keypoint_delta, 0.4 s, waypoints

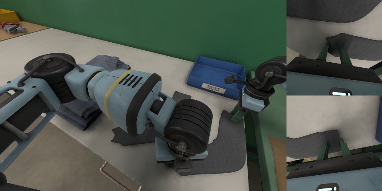R 367 390 272, -3 100 -5, 54 6 84, 36. L 93 390 109, 7 100 0, 100 -7 4, 36. Base. Head 10 45. Camera 1224, 0 71 71, 100 0 0

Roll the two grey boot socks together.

R497504497502499500496501492 L505501500495501500507500500 B500500500 E500500
